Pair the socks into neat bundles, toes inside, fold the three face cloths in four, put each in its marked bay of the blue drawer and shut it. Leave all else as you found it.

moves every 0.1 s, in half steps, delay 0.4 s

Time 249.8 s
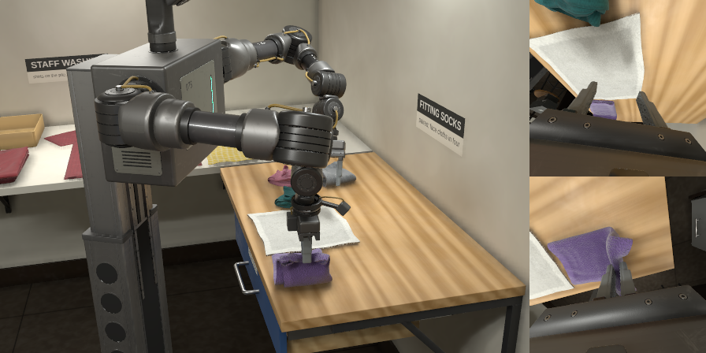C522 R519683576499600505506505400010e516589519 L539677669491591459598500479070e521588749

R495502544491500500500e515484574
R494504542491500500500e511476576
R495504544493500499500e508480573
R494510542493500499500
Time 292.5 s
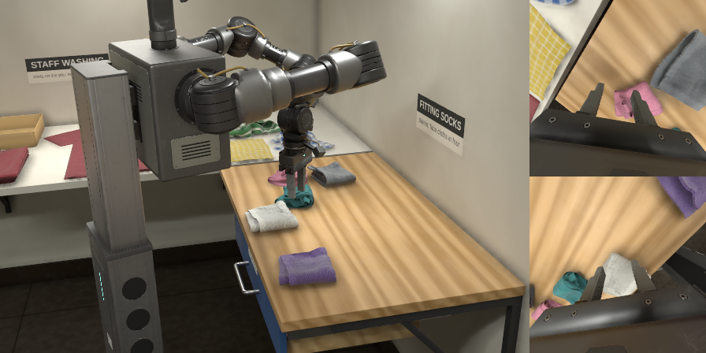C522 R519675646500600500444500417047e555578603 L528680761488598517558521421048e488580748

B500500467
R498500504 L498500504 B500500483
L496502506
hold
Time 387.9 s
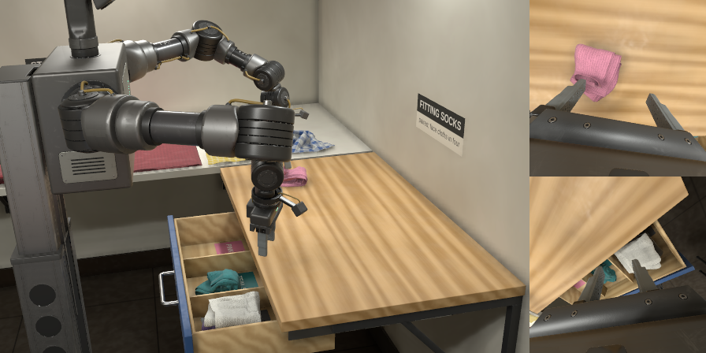C522 R496677578496598521470518407050e498584508 L516681737517599499499500400108e451582746

hold
hold
hold
L500506502
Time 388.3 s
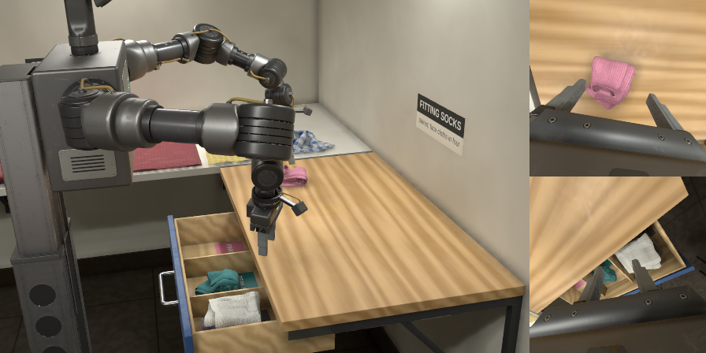C522 R496677578496598520470518407050e498584508 L518681743517598500497500400108e451584746

L498514504500498500500
L498526508500496500500
L498536512500496500500
L498546510500496500500
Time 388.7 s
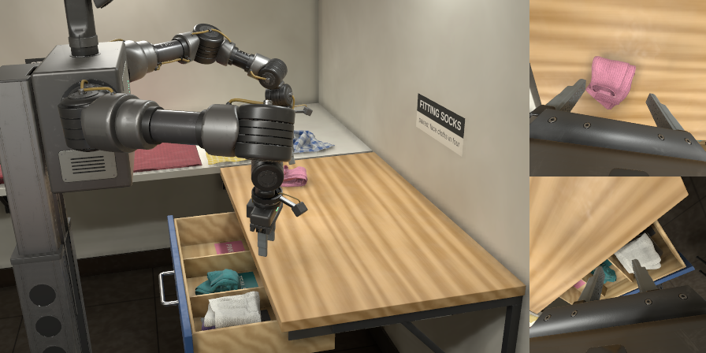C522 R496677578496598521470518407050e498584508 L518681743518598500498500400108e451584746

L500548506
L502548502
L502546502
L502546500
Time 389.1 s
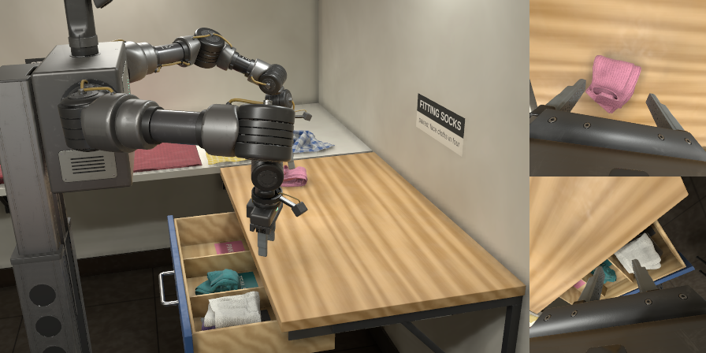C522 R496677578496598521470518407050e498584508 L518688745517599500500500400108e452589745

L500544500
L500534500
L500522502
L500510500
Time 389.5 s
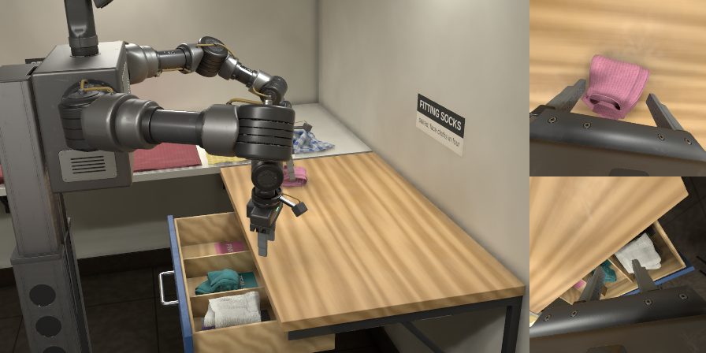C522 R496677578496598521470518407050e498584508 L518698745517599500501500400108e454595743

hold
hold
hold
L500500500500500500497
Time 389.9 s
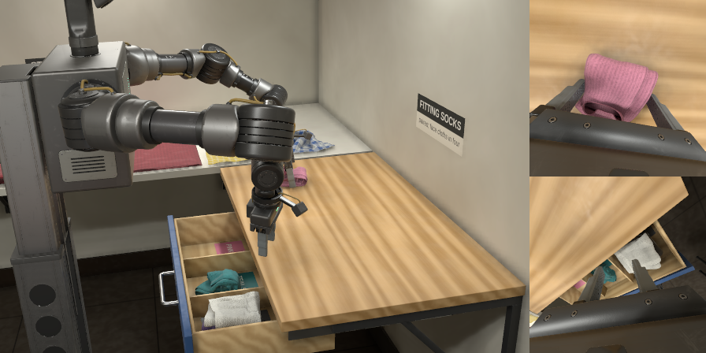C522 R496677578496598520470518407050e498584508 L518703745517598500501500400107e455599741

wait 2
L500500500500500500497
hold
L500500500500500500497
hold
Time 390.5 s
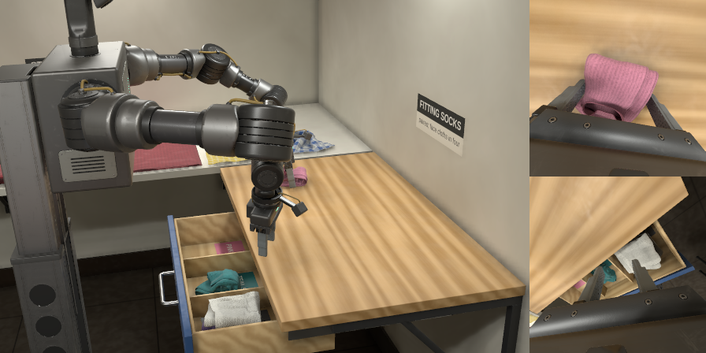C522 R496677578496598521470518407050e498584508 L518703745517598500501500400104e455599741

L500500500500500500497
hold
L500500500500500500497
hold
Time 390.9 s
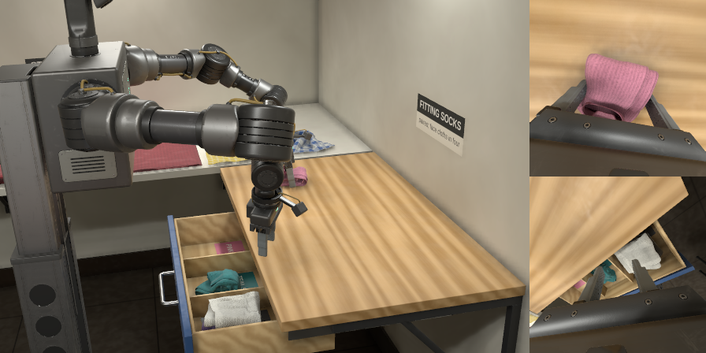C522 R496677578496598521470518407050e498584508 L518703745517598500501500400098e455599741

L500500500500500500497
hold
L500500500500500500497
hold
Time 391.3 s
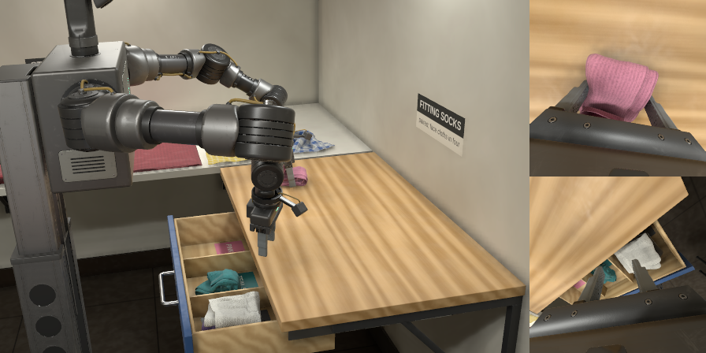C522 R496677578496598521470518407050e498584508 L518703745517599500501500400092e455599741

L500500500500500500497
hold
L500500500500500500497
hold
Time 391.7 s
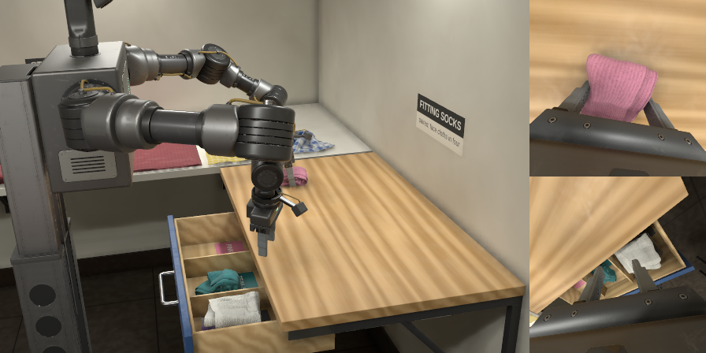C522 R496677578496598521470518407050e498584508 L518703745517599500501500400086e455599741

L500500500500500500497
hold
L500500498500500500497
hold
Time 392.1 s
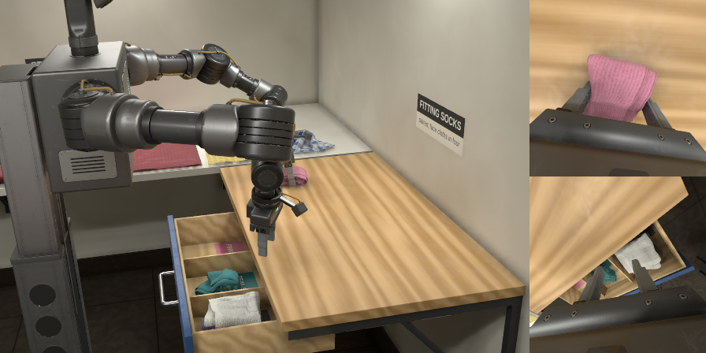C522 R496677578496598521470518407050e498584508 L518703745517599500501500400080e455599741

L500500500500500500497
L500500500
L500500500500500500497
hold
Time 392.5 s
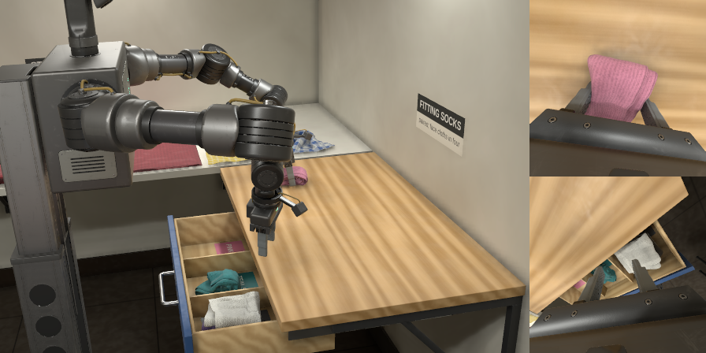C522 R496677578496598521470518407050e498584508 L518703745517599500501500400074e455599741

L500500500500500500497
hold
L500500500500500500497
hold
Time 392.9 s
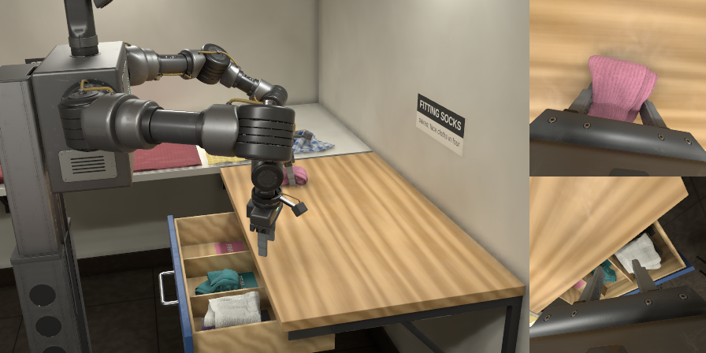C522 R496677578496598521470518407050e498584508 L518703745517599500501500400069e455599741

L500500500500500500497
hold
L500500500500500500497
hold
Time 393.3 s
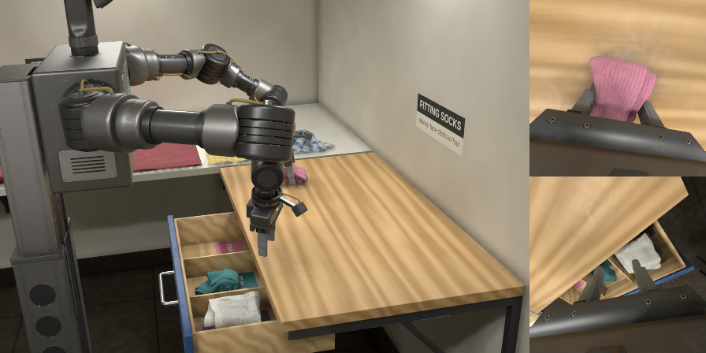C522 R496677578496598521470518407050e498584508 L518703745517599500501500400060e455599741

L500500500500500500497
hold
L500500500500500500497
hold
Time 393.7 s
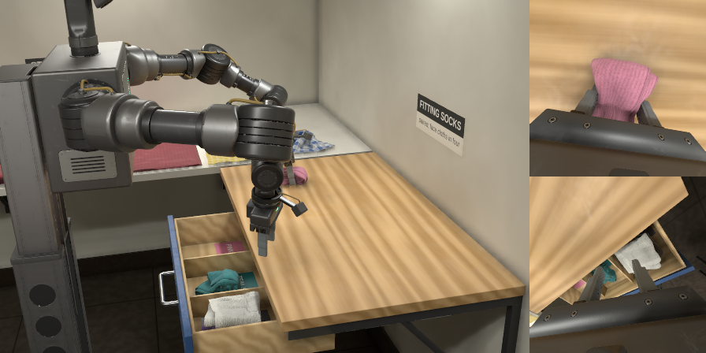C522 R496677578496598521470518407050e498584508 L518703745517599500501500400057e455599741

L500500500500500498497
hold
L500500500500500500497
hold
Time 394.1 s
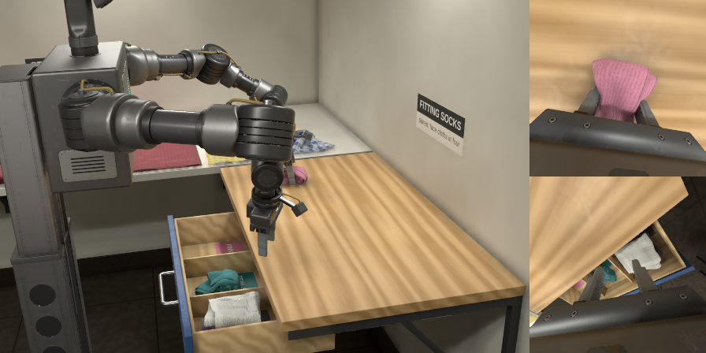C522 R496677578496598521470518407050e498584508 L518703745517599500501500400051e455599741

L500500500500500500497
hold
L500500500500500500497
hold
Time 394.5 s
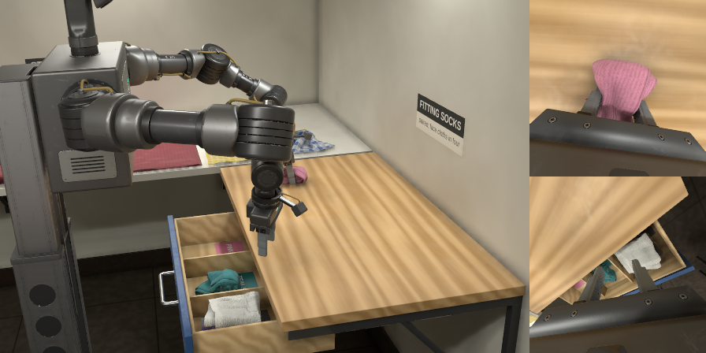C522 R496677578496598520470518407050e498584508 L518703745517598500501500400046e455599741

L498500500500500500497
hold
L500500500
hold
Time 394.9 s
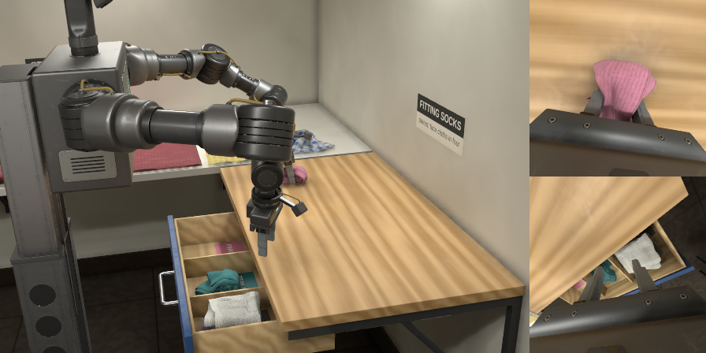C522 R496677578496598520470518407050e498584508 L518703745517598500501500400041e455599741

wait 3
L500492498
L498482498
L498464498
L494450498
L490444494
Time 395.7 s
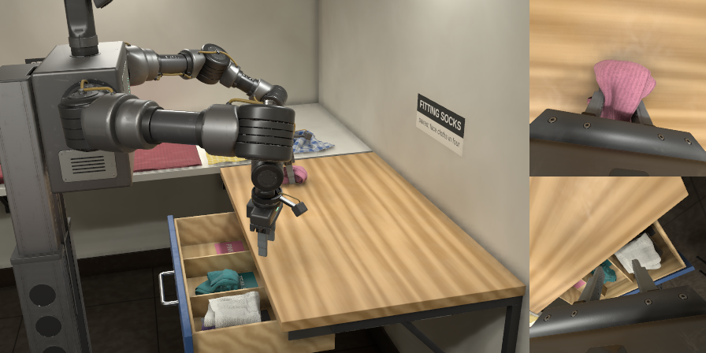C522 R496677578496598521470518407050e498584508 L518703745517598500501500400038e455599741

L486446486
L483450478
L481456469
L477464463
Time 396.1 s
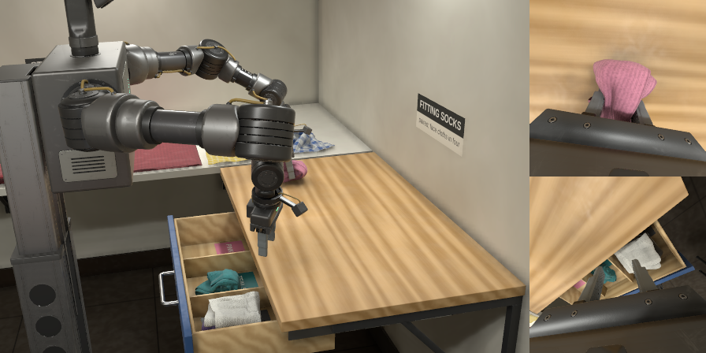C522 R496677578496598520470518407050e498584508 L518696745518598500501500400038e452593745

L473474457
L469484453500496502500
L471492451e494488506
L471496449500494500500e496490504
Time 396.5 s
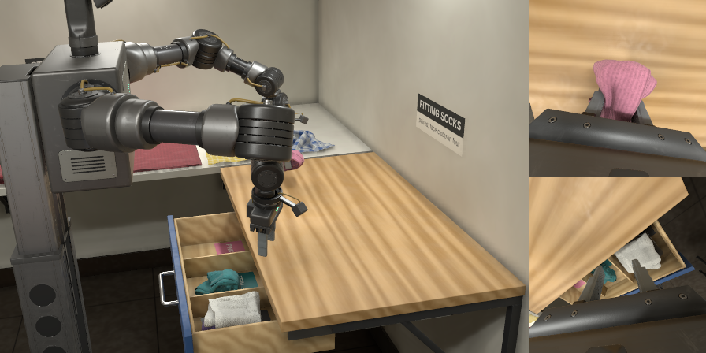C522 R496677578496598521470518407050e498584508 L514686740518598500501500400038e448586748

Re500496500 L471498449e498494502
L471498449500494500500
L471498449
L471498449498496500500
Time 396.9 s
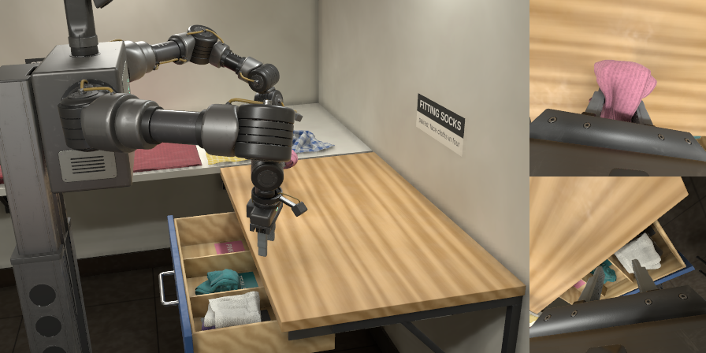C522 R496677578496598520470518407050e498584508 L508683730517598501503500400038e446584750

L471500449498496500500
L471500449500494502500
L471498447
L473500447500496500500
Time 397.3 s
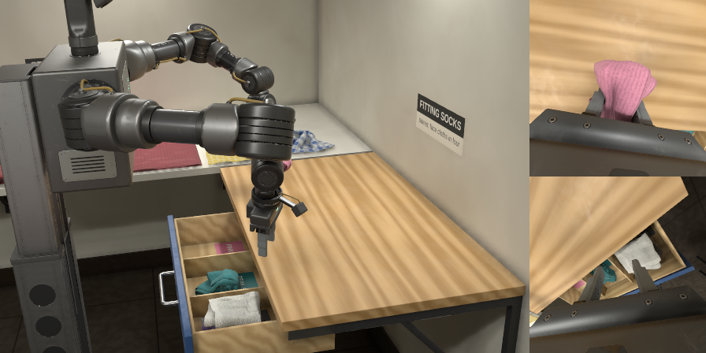C522 R496677578496598520470518407050e498583508 L502682720518598502506501400038e446584749

L475500449500496500500
L479500461
L487500476
L494500490
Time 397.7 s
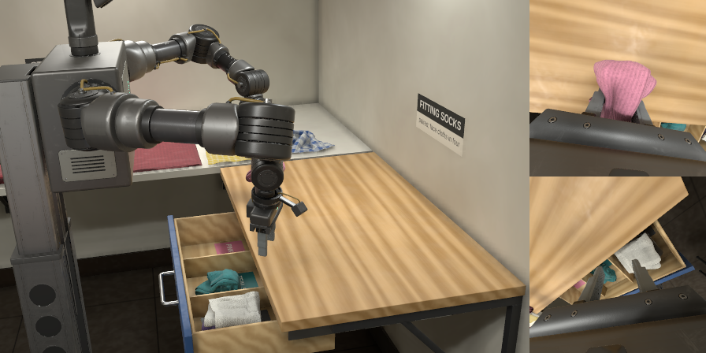C522 R496677578496598520470518407050e498583508 L496682708517598502510500400038e449584747

hold
hold
hold
hold
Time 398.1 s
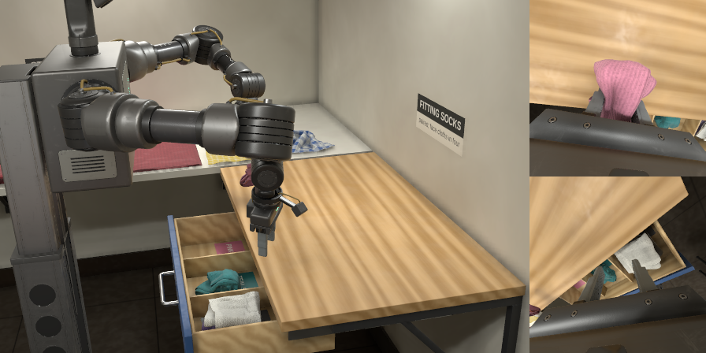C522 R496677578496598521470518407050e498583508 L493682703517598502511500401038e451585745

L494500496500498500500
L488500492
L480500485500498500500e506498496
L471500477500498500500e506496494
L459502467500496500500e510500490
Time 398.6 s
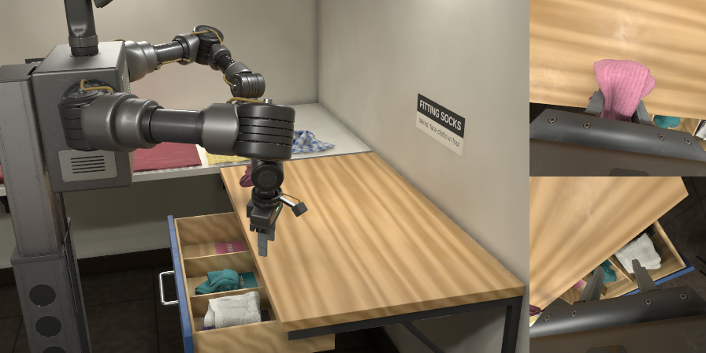C522 R496677578496598520470518407050e498583508 L492682702517599502512500401038e451585745

L451504463500496500500e514504488
L447506461500496500500
L445508461500494500500
L443512460500494500500
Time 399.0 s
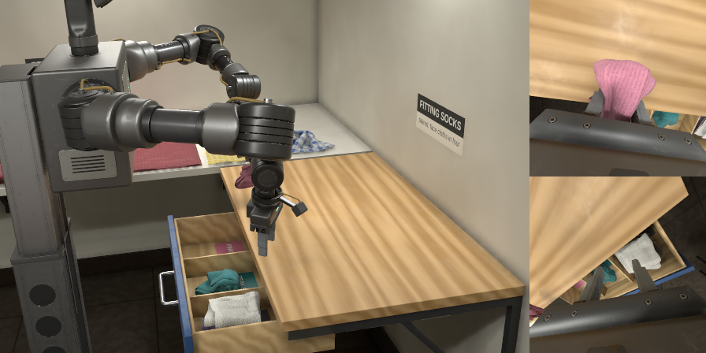C522 R496677578496598520470518407050e498584508 L487683698517598503513500401038e453585744

L445512461500494500500
L445514463500496500500
L445518463500496500500
L447524467
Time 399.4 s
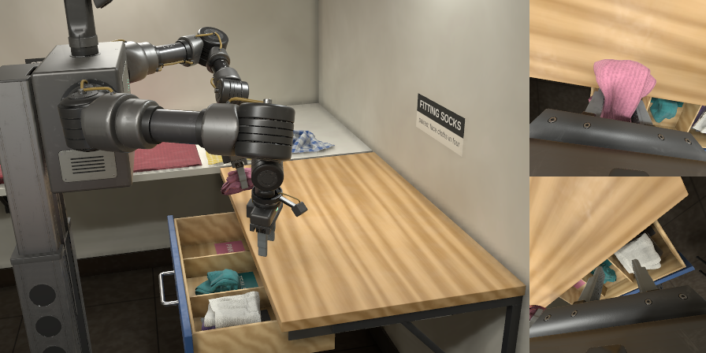C522 R496677578496598520470518407050e498584508 L476684690517598503517500401038e456587741

L451532469500498498500
L455540473
L457546475500500498500e523552455
L463552479500500498500e515556460
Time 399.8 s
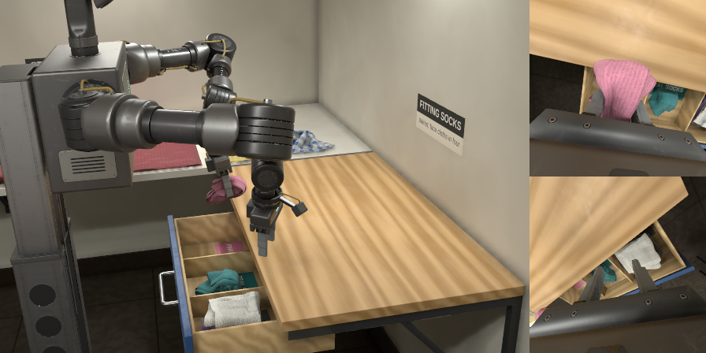C522 R496677578496598520470518407050e498584508 L465688682518598504520500402038e463592733

L472558483500500496500e505562472
L482564490500500498503
L492566496500500498500
L498566500
